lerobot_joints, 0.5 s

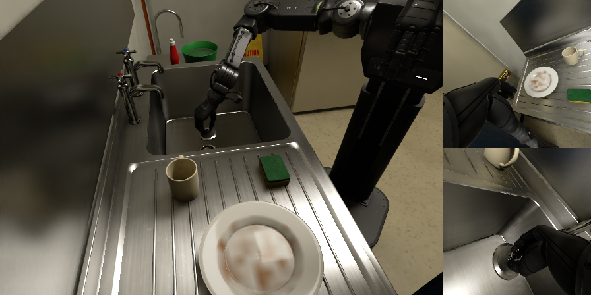R joints 47 85 -69 99 51 -41 54, 481 -495 248, -1 -1 -100, 94 -34 0, 13, tips 12 25 105, 18 52 106, 3 50 106, -11 45 103, -24 47 92. L joints 151 10 -120 90 116 -67 68, 491 -21 645, 0 0 -100, -100 0 0, 81, tips 13 10 103, 18 -89 104, 3 -90 105, -11 -90 102, -24 -88 86. Torso joints 724. Camera 1051 6 882, -57 -44 -69, -59 81 -3
{"right_j1.pos": 46.7, "right_j2.pos": 85.0, "right_j3.pos": -69.4, "right_j4.pos": 99.3, "right_j5.pos": 50.6, "right_j6.pos": -41.4, "right_j7.pos": 53.8, "right_grip.pos": 17, "right_thumb_x.pos": 12.0, "right_thumb_y.pos": 25.2, "right_thumb_z.pos": 104.7, "right_index_x.pos": 18.4, "right_index_y.pos": 52.5, "right_index_z.pos": 105.5, "right_middle_x.pos": 3.1, "right_middle_y.pos": 49.8, "right_middle_z.pos": 105.6, "right_ring_x.pos": -10.5, "right_ring_y.pos": 45.2, "right_ring_z.pos": 102.6, "right_little_x.pos": -23.6, "right_little_y.pos": 47.2, "right_little_z.pos": 91.6, "left_j1.pos": 151.2, "left_j2.pos": 9.8, "left_j3.pos": -119.7, "left_j4.pos": 89.9, "left_j5.pos": 116.1, "left_j6.pos": -67.0, "left_j7.pos": 68.4, "left_grip.pos": 100, "left_thumb_x.pos": 12.6, "left_thumb_y.pos": 10.3, "left_thumb_z.pos": 103.3, "left_index_x.pos": 17.7, "left_index_y.pos": -89.0, "left_index_z.pos": 104.3, "left_middle_x.pos": 3.3, "left_middle_y.pos": -89.5, "left_middle_z.pos": 105.2, "left_ring_x.pos": -10.5, "left_ring_y.pos": -90.1, "left_ring_z.pos": 102.1, "left_little_x.pos": -23.7, "left_little_y.pos": -87.9, "left_little_z.pos": 85.7, "t1.pos": 723.9}

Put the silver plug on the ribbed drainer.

{"right_j1.pos": 60.6, "right_j2.pos": 74.4, "right_j3.pos": -63.4, "right_j4.pos": 95.2, "right_j5.pos": 71.0, "right_j6.pos": -53.2, "right_j7.pos": 18.3, "right_grip.pos": 0, "right_thumb_x.pos": 13.0, "right_thumb_y.pos": 34.2, "right_thumb_z.pos": 102.7, "right_index_x.pos": 17.4, "right_index_y.pos": 46.5, "right_index_z.pos": 103.5, "right_middle_x.pos": 4.1, "right_middle_y.pos": 45.8, "right_middle_z.pos": 104.6, "right_ring_x.pos": -10.5, "right_ring_y.pos": 45.1, "right_ring_z.pos": 102.6, "right_little_x.pos": -23.5, "right_little_y.pos": 47.2, "right_little_z.pos": 91.6, "left_j1.pos": 151.2, "left_j2.pos": 9.8, "left_j3.pos": -119.7, "left_j4.pos": 89.8, "left_j5.pos": 116.1, "left_j6.pos": -67.1, "left_j7.pos": 68.4, "left_grip.pos": 100, "left_thumb_x.pos": 12.6, "left_thumb_y.pos": 10.3, "left_thumb_z.pos": 103.3, "left_index_x.pos": 17.7, "left_index_y.pos": -89.0, "left_index_z.pos": 104.3, "left_middle_x.pos": 3.3, "left_middle_y.pos": -89.5, "left_middle_z.pos": 105.2, "left_ring_x.pos": -10.5, "left_ring_y.pos": -90.1, "left_ring_z.pos": 102.1, "left_little_x.pos": -23.7, "left_little_y.pos": -87.9, "left_little_z.pos": 85.7, "t1.pos": 723.2}
